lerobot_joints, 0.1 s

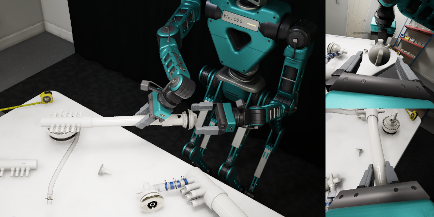R joints 83 -11 -83 39 41 -104 -93, 612 -60 905, 30 -58 -76, -71 -67 23, 33. L joints -1 2 0 117 69 -50 134, 481 81 902, 69 -72 0, -71 -68 17, 94. Torso joints 131. Camera 1339 586 1729, -62 -47 -62, -62 78 2
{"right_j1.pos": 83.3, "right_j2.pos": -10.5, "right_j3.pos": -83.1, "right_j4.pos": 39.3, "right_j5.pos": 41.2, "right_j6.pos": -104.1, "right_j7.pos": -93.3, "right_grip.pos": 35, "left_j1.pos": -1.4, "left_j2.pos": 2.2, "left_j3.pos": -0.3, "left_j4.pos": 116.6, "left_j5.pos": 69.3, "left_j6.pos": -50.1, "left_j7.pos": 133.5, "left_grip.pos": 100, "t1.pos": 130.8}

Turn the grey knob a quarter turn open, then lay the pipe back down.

{"right_j1.pos": 83.4, "right_j2.pos": -10.5, "right_j3.pos": -83.3, "right_j4.pos": 39.7, "right_j5.pos": 41.0, "right_j6.pos": -104.3, "right_j7.pos": -93.0, "right_grip.pos": 0, "left_j1.pos": -1.9, "left_j2.pos": 2.4, "left_j3.pos": -0.1, "left_j4.pos": 117.1, "left_j5.pos": 69.6, "left_j6.pos": -50.2, "left_j7.pos": 133.4, "left_grip.pos": 100, "t1.pos": 131.0}
